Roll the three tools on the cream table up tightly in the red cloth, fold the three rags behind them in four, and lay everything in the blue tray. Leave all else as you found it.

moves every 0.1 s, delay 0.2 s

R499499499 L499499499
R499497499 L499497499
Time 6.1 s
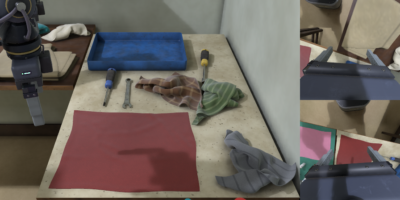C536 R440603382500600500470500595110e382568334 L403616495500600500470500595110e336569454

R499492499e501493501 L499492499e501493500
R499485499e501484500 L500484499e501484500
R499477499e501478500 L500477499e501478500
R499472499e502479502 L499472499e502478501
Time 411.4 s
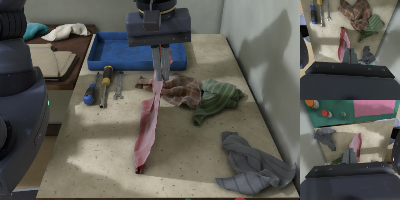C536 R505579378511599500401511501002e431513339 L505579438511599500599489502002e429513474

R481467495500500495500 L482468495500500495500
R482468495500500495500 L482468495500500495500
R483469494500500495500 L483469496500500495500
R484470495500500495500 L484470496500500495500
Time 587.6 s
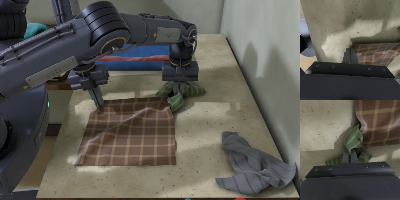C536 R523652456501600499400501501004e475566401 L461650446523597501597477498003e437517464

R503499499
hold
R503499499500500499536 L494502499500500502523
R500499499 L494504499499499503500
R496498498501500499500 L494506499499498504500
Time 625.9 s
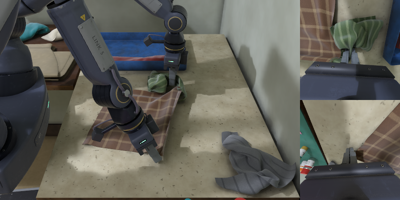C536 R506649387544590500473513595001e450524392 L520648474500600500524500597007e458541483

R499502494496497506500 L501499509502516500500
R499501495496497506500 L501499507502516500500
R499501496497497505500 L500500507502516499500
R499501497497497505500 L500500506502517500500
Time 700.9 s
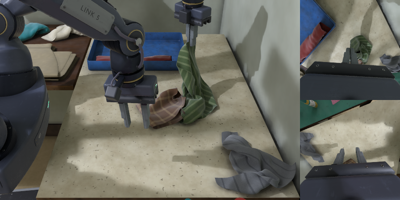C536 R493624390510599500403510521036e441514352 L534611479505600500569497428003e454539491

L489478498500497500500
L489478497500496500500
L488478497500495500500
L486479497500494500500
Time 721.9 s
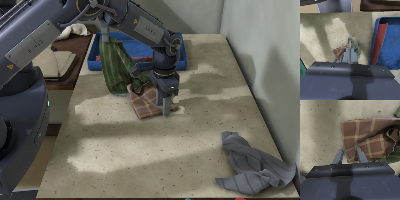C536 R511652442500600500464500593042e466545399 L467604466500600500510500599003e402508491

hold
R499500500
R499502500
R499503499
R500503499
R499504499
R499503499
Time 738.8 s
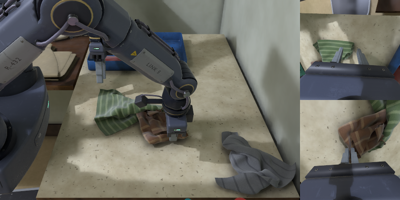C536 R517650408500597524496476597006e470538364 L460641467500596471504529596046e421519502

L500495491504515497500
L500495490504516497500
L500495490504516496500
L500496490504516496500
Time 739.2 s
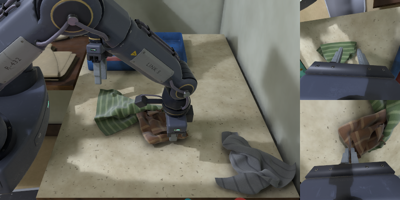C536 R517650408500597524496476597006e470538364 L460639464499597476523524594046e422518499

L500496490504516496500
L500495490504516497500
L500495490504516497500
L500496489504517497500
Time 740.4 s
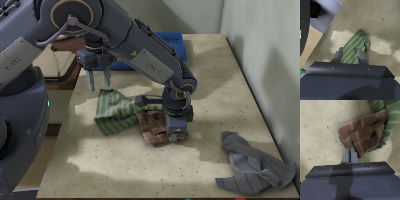C536 R517650408500597524496476597006e470538364 L461638450499600492582505557046e430517490

L500505486503518499500e515506491
L500504486503518498500
L500504487502517499500
L499504488502516499500
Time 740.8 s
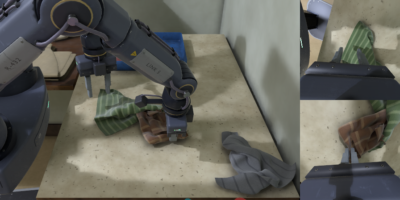C536 R517650408500597524496476597006e470538364 L461640445499600496594502534046e435520486

L500503489502514499500
L499502492502510499500
L499501495501506499500
L499500498500503500500
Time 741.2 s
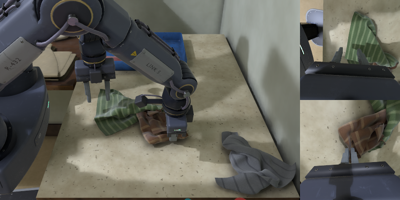C536 R517650408500597524496476597006e470538364 L461642440500600499599500513046e439521482

hold
hold
hold
L500501500
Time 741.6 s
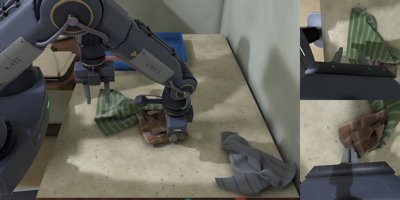C536 R517650408500597524496476597006e470538364 L461642439500600500600500509046e439521482

L500504500
L500508499
L500510498500501499500
L500513497
L500515497
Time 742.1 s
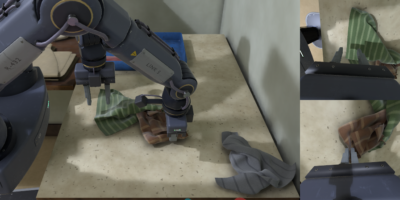C536 R517650408500597524496476597006e470538364 L461644439500600500600500509046e442523480

L500515498500501500500
L500512498
L499508499
L499505499
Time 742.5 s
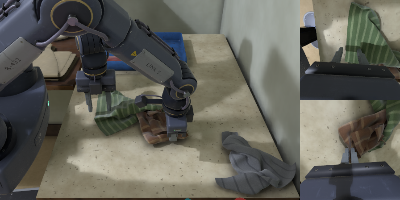C536 R517650408500597524496476597006e470538364 L462650438500600500600500508046e446526476

hold
hold
hold
L499500500
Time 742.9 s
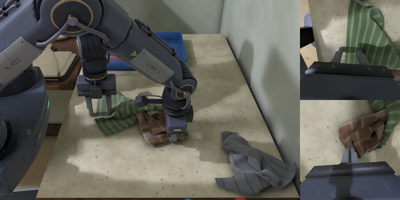C536 R517650408500597524496476597006e470538364 L462652438500600500600500508046e447526475

L499501500
L499502500
L500502500
L500502500
L499503500
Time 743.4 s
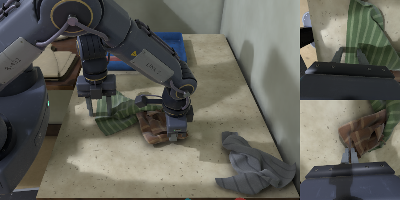C536 R517650408500597524496476597006e470538364 L462653438500600500600500508045e448527475

hold
L499502501
hold
hold
hold
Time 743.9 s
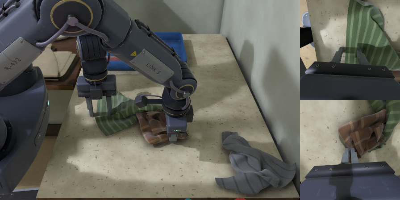C536 R517650408500597524496476597006e470538364 L462653438501600500600499508045e448527475

L498502500500500500493
hold
hold
L498502500500500501493
hold
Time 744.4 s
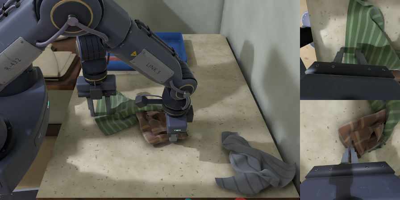C536 R517650408500597524496476597006e470538364 L462653438502600500600499508039e448527474

L498502500500500501497
hold
hold
hold
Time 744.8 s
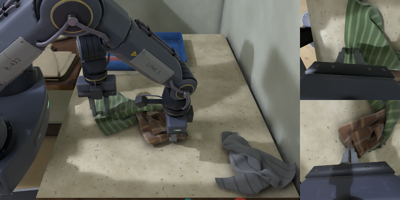C536 R517650408500597524496476597006e470538364 L462653438501600500600499508029e448527474

hold
hold
L498502500500500501504
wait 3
L499502500500500500497
hold
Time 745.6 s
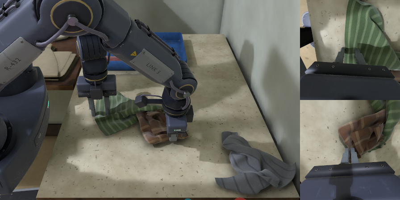C536 R517650408500597524496476597006e470538364 L462653438501600500600499508033e448527475

L499502500500501500497
hold
L498502500500500501500
hold
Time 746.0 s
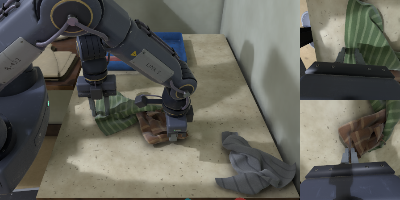C536 R517650408500597524496476597006e470538364 L462653438501600500600499507030e448527474

hold
L498502500500500500493
hold
L498502500500501501493
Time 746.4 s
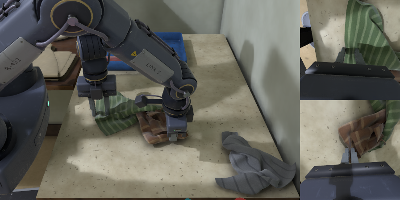C536 R517650408500597524496476597006e470538364 L462653438501600500600499508024e448527474

hold
L498502501500500501493
hold
L498502501500500500497
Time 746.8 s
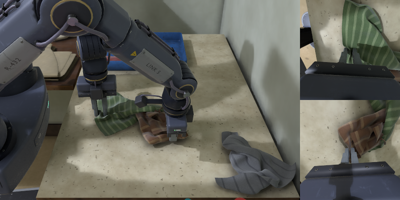C536 R517650408500597524496476597006e470538364 L462653437501600500600499507011e448527475

hold
L498502500500500500497
hold
hold
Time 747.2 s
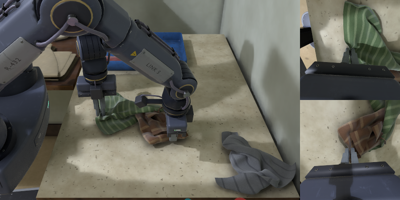C536 R517650408500597524496476597006e470538364 L462653438501600500600499507003e448527474

hold
hold
L499502500500500501504
hold
hold
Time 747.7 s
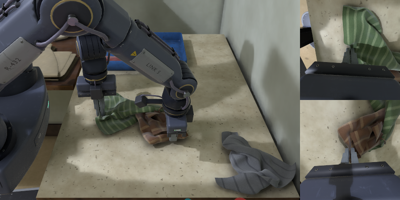C536 R517650408500597524496476597006e470538364 L462653438501600500600499508003e448527474

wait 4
R499497501 L498500501
R499494503 L498497502
R500487506499500500500 L499492503
R500482508 L499487504
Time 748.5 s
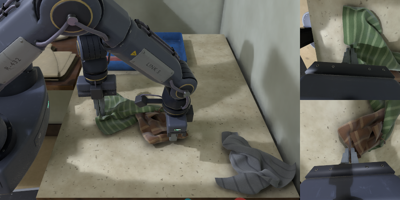C536 R517649409500597524496476597006e469537364 L462653438500600500600500508003e447527475

R500478510498500500500 L499483504500501500500
R500476511498500500500 L499481505
R501475513498500500500 L499481506500501500500
R501475513498501500500 L499481506
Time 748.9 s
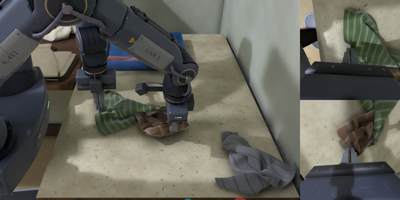C536 R517641413500598522495478597006e466533367 L462646440500600500600500507003e442523480

R501475514498501500500 L499482506500501500500
R501475515498501500500 L499483507500501500500
R500476516498501500500 L499484508500502500500
R500476517497501500500 L498484508
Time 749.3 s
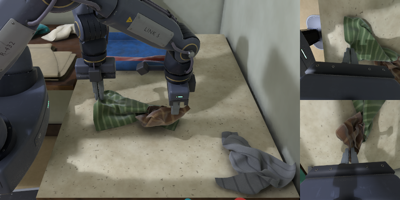C536 R518631418500598519496481598006e463530372 L462639442500600500600500505003e436520485

R500476517497501500500 L498485508500502500500
R500477517498501500500 L499485508
R500477517498501500500 L499485507500502500500
R500476517498501500500 L499484507
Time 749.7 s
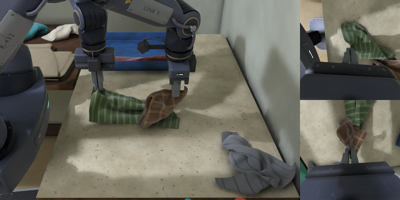C536 R518621425501599516498484599006e460528377 L461633446500600500600500503003e429517489

R500476517498502500500 L499484508500502500500
R501476517498502500500 L499484508
R501477517498501500500 L499485508500501500500
R500477517498501500500 L499485508500501500500
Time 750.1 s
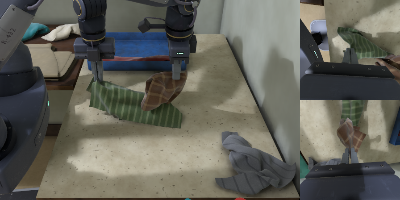C536 R519612433501599513500487599006e458528382 L461626449500600500600500501003e422515492

R500478518498501500500 L499484508
R500479517498500500500 L498484507
R500479518498500500500 L498484508
R500479518 L499484508
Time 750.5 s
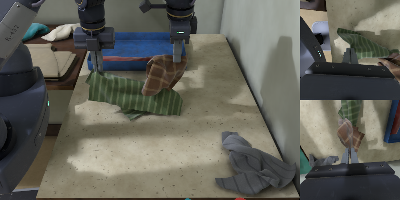C536 R519603440501600509501491600006e458529388 L461620453500600500600500500003e415513494

R500479519499500500500 L499484508
R500480518499500500500 L499483507
R500480518499500500500 L498483508
R500480518499500500500 L498484508
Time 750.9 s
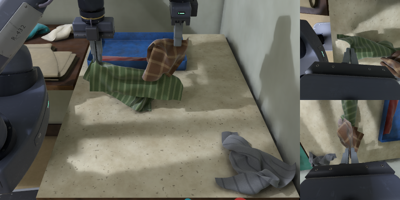C536 R520595448500600507501493600006e458533394 L461614456500600500600500500003e408511495

R500481516499500500500 L498486507
R500484514499500500500 L499487506
R500489509 L499491504
R499493505 L499494502
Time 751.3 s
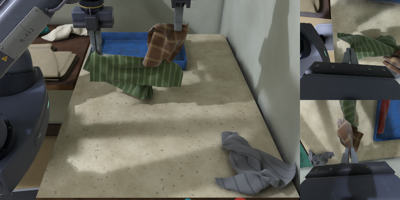C536 R520587455500600506500494600006e460539402 L461608459500600500600500500003e402510495

R499496502
hold
hold
L500499499500501500500
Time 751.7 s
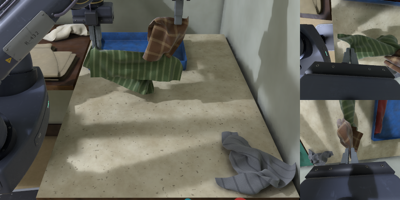C536 R520585457500600506500494600006e461542405 L461606460500600500600500500003e401510495

hold
L499500499
hold
hold
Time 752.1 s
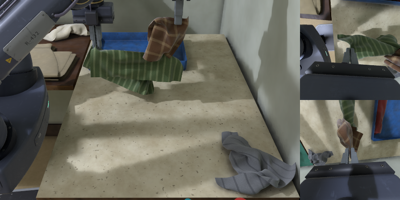C536 R520585457500600506500494600006e461542405 L461606460500600500600500499003e401510495

R499499498
L499499498
hold
R499499498
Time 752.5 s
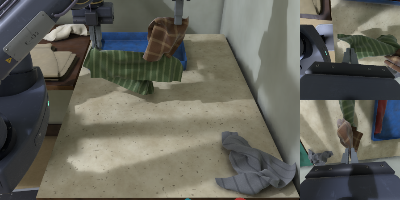C536 R520585457500600506500494600006e460542405 L461607460500600500600500499003e401510495

hold
hold
hold
hold
hold
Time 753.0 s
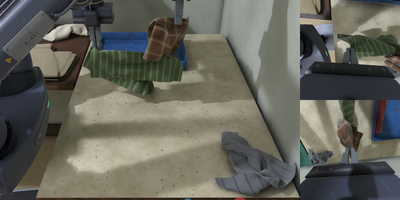C536 R520585456500600506500494600006e460542404 L461607460500600500600500499003e401510495

R499501498 L499502499
R499504496 L499505498
R499509493 L499509496
R499513491501500500500 L499513494
R499518489502501500500 L499517494
R499520488 L500519493
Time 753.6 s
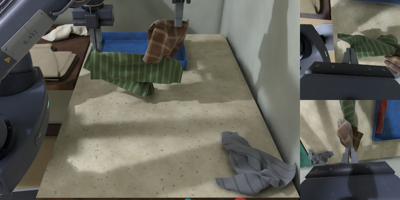C536 R520589454500600506500494600006e460539401 L461610459500600500600500499003e404511495

R499520487502500500500 L500519493501500500500
R499520486503500499500 L499520492
R500520484503500499500 L499518491501500500500
R499520482503500500500 L499517491502500500500
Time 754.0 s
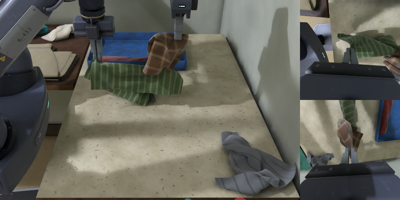C536 R520597450500600509501491600006e459534395 L461617457500600500600500499003e412512495

R500519481503500500500 L499516490503500500500
R500518480503500500500 L499515490503500500500
R499519480503500500500 L499515489503500500500
R499519480 L499515490503500500500
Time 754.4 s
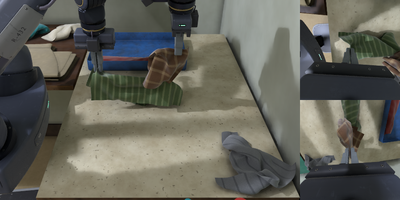C536 R521605443501599513501487599006e459531388 L461625453500600503600500499003e421514493

R500519481503500500500 L499515490503500499500
R500519481503500500500 L499515490
R499519480503501500500 L499515489502500500500
R499518480503500500500 L500514489503500500500
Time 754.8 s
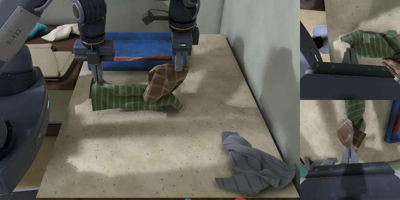C536 R521614434500599517501483599006e461530381 L461632449500600508600500499003e429517488

R500518480503500500500 L500513489
R500518481502500500500 L499511489502500500500
R499517481502500500500 L499511488
R499516481503500500500 L499510487501500500500
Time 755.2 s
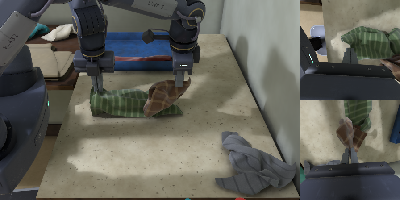C536 R521621428500598521501479598006e462530375 L461637445500599511600500499003e437519482

R500517480503501500500 L499510487501500500500
R500517481503501500500 L499510488502500500500
R500517481503500500500 L499511488
R499516481503500499500 L499511488501500499500
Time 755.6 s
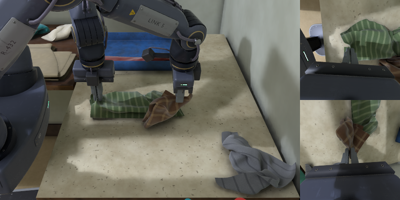C536 R521629420500597524501476597006e464531370 L461642440500599513600501499003e442522476

R499517480503500500500 L499510487501500499500
R499517480503500500500 L499509487501500500500
R500517480502500500500 L500508486
R499516480502500500500 L499507485
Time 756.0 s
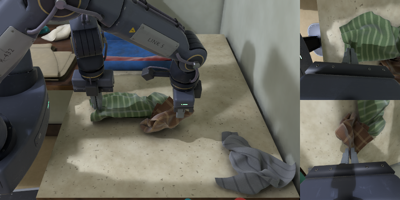C536 R521636412500596528501472596006e466533363 L461646435500599515600500499003e447525469

R499517479503500500500 L499506484
R499517478 L499505484
R499515480502500500500 L499505486e508508490
R499512483 L499504488e507507491
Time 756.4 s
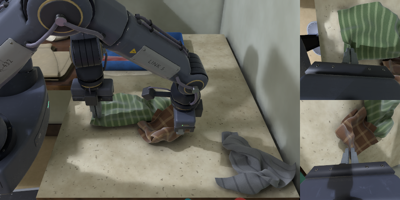C536 R521643403500595532501468595006e468537356 L461649428500599515600500500003e450528463

R500509488501500500500 L499503492e505505493
R499505492501500500500 L499501495e502503495
R499502497 L499500498e501502499
Le501502500
